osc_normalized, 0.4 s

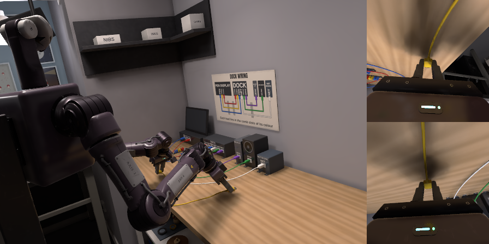R 532 -361 39, 38 -35 -86, 68 74 0, 20. L 573 64 39, 13 44 -89, -96 27 0, 20. Base. Camera -296 -832 554, 77 60 -22, 59 -80 -15

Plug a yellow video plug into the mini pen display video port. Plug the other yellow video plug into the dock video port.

[0.083, 0.391, 0.137, 0.002, 0.002, 0.186, 1.00, 0.055, 0.203, 0.135, -0.002, 0.010, -0.410, 1.00, 0.000, 0.000, 0.000]
